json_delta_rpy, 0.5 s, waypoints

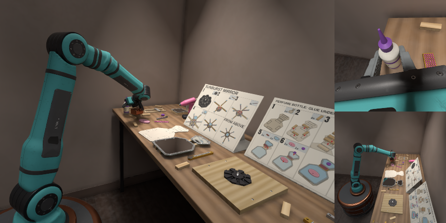R 654 438 64, -15 82 -55, 98 19 0, 39. Base. Camera 68 -783 408, 60 76 -27, 79 -61 6

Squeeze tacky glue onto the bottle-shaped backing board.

{"arm": {"position": {"x": -0.1, "y": -0.2, "z": -3.7}, "rotation": {"roll": -0.1, "pitch": 0.0, "yaw": 0.0}, "grip": 0.63}, "base": {"forward": 0.0, "left": 0.1, "turn_left": 0.0}}
